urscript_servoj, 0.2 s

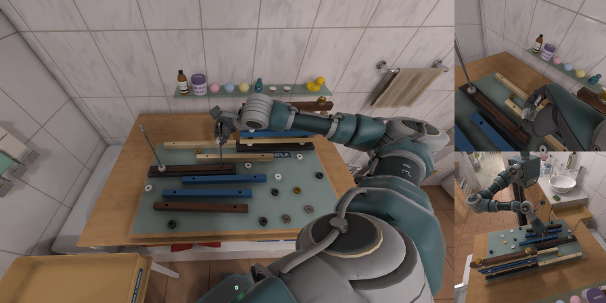R joints 43 78 -48 123 53 -58 71, 506 -257 1072, 10 30 -95, 96 -27 1, 22, tips 15 27 124, 24 63 125, 6 65 125, -10 41 62, -21 40 56. Torso joints 802. Base. Head -32 50. Camera 118 -46 1520, 55 -34 -76, -53 -85 0
servoj([0.7433, 1.3583, -0.8297, 2.1482, 0.9332, -1.0186, 1.2327])
rq_move(198)
set_thumb([0.015, 0.027, 0.124])
set_index([0.024, 0.063, 0.125])
set_middle([0.006, 0.065, 0.125])
set_ring([-0.010, 0.041, 0.062])
set_little([-0.021, 0.040, 0.056])
set_torso([0.802])
set_base([0.000, 0.000, 0.0000])
set_head([-0.5587, 0.8655])

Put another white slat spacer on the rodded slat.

servoj([0.6400, 1.3305, -0.8776, 2.1096, 0.7917, -0.9161, 1.2879])
rq_move(237)
set_thumb([0.015, 0.033, 0.123])
set_index([0.023, 0.061, 0.125])
set_middle([0.006, 0.061, 0.124])
set_ring([-0.010, 0.042, 0.060])
set_little([-0.021, 0.040, 0.055])
